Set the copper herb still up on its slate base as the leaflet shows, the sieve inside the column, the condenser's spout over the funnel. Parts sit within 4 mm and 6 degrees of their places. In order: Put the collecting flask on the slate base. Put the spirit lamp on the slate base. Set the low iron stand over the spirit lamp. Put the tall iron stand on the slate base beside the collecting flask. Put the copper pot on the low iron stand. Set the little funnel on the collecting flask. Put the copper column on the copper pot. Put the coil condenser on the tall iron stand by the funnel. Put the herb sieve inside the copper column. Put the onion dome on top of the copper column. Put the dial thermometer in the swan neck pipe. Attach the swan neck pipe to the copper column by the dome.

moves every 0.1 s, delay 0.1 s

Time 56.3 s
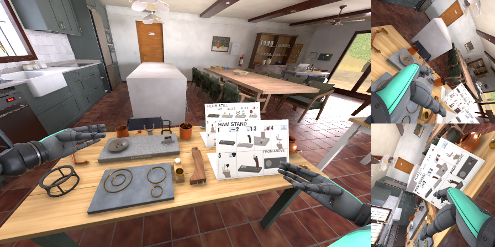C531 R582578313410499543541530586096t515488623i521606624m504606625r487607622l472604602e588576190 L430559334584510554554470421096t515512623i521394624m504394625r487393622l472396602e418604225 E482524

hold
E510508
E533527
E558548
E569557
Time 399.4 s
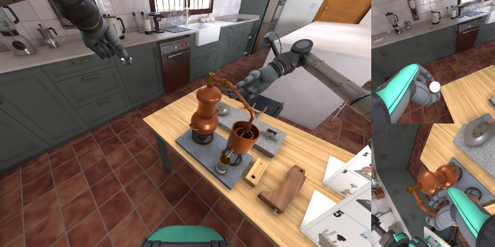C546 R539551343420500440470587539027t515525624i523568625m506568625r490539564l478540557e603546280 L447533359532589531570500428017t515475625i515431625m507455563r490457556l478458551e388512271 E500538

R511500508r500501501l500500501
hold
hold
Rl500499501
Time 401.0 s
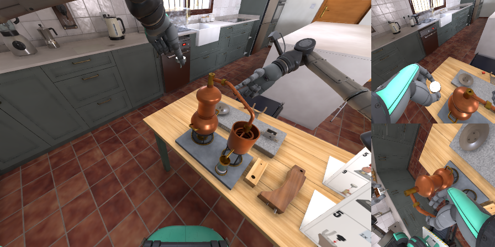C546 R544551346420500440470587539027t515525624i523568625m506568625r490540566l478539560e600545282 L495531358544589512525500403017t516475625i515431625m507455563r490457556l478458551e406509285 E500538

L550497499501516500500e532498514
L543497499501514499500
L534498499500511499500
L522499500500507499500
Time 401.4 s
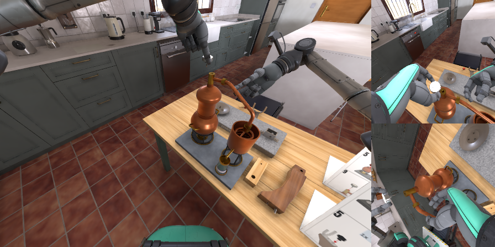C546 R544551346420500440470587539027t515525624i523568625m506568625r490540566l478539560e600545282 L515530357545589502503501400017t516475625i515431625m507455563r490457556l478458551e419508292 E500538

L510499500
Lt500487496
hold
hold
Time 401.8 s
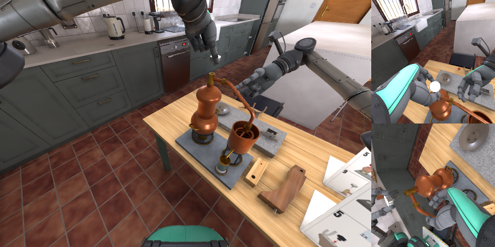C546 R544551346420500440470587539027t515525624i523568625m506568625r490540566l478539560e600545282 L519530357546589500499500400017t516474624i515431625m507455563r490457556l478458551e424509293 E500538

hold
hold
L498501499501500499500
L497503498
L498505499
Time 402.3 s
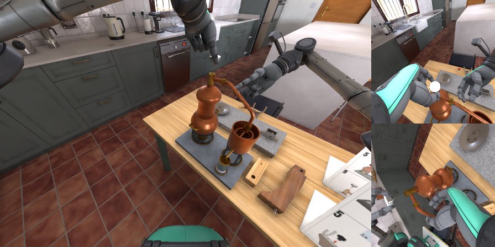C546 R544551346420500440470587539027t515525624i523568625m506568625r490540566l478539560e600545282 L519530357546589501499501400017t515474624i515431625m507455563r490457556l478458551e423509293 E500538

L500506499
L500506500
L500505500
L500505499
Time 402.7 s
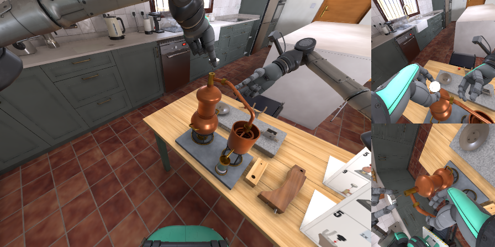C546 R544551346420500440470587539027t515525624i523568625m506568625r490540566l478539560e600545282 L519533357547588501499501400017t515474624i515431625m507455563r490457556l478458551e422511293 E500538

L500505499
L500505499
L500504500
L499503500
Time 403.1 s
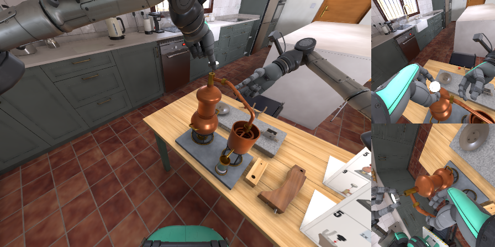C546 R544551346420500440470587539027t515525624i523568625m506568625r490540566l478539560e600545282 L519535357547588501499502400017t515474624i515431625m507455563r490457556l478458551e421512293 E500538

L499503500
L500503500
L500503500
L500504500
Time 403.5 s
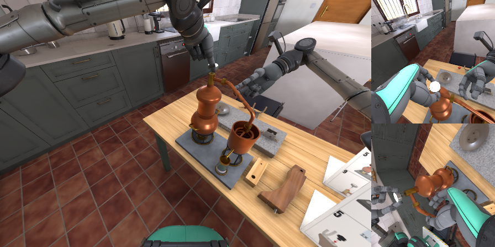C546 R544551346420500440470587539027t515525624i523568625m506568625r490540566l478539560e600545282 L519537357547588501499501400017t515474624i515431625m507455563r490457556l478458551e421512294 E500538

L500505499
L500504499
L500503500
L500503500e499497499
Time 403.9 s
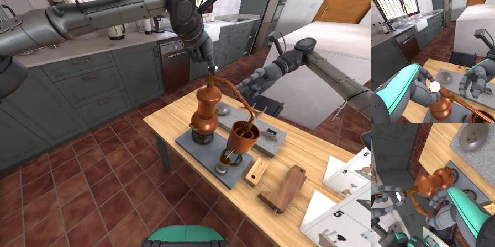C546 R544551346420500440470587539027t515525624i523568625m506568625r490540566l478539560e600545282 L519539357547588501499501400017t515474624i515431625m507455563r490457556l478458551e421513294 E500538

L500503499e499498499
L500502499
L500502500500501500500
R500499500
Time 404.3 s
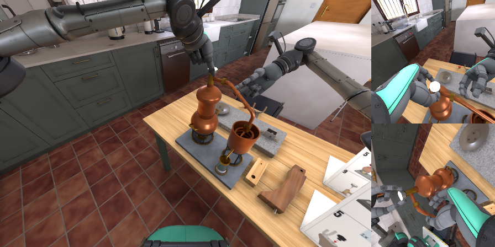C546 R544551346420500440470587539027t515525624i523568625m506568625r490540566l478539560e600545282 L519540357547588501499502400016t515474624i515431625m507455563r490457556l478458551e421513294 E500538

L500501500500500500500t501488498
hold
hold
L500500500
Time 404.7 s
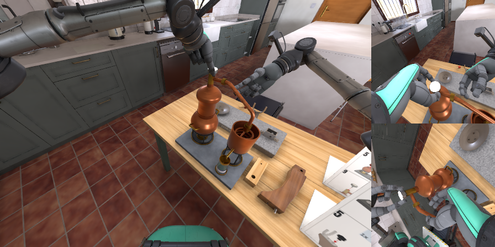C546 R544551346420500440470587539027t515525624i523568625m506568625r490540566l478539560e600545282 L519540357547588501499502400017t516475624i515431625m507455563r490457556l478458551e420513294 E500538

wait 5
Lt500493499i501507499
Lt500499500i500501500
Lt500501500i500499500
Lt500502500i500499500
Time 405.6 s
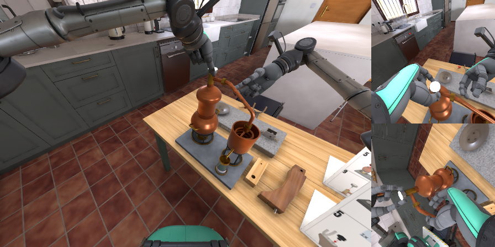C546 R544551346420500440470587539027t515525624i523568625m506568625r490540566l478539560e600545282 L519540357547588501499502400018t516475625i515431625m507455563r490457556l478458551e420513294 E500538

Lt500502500i500498500
Lt500502500i500497500
Lt500508500i500492500m500501504r500501502l500501501
Lt500510500i500492500m500501506r500502506l501502505
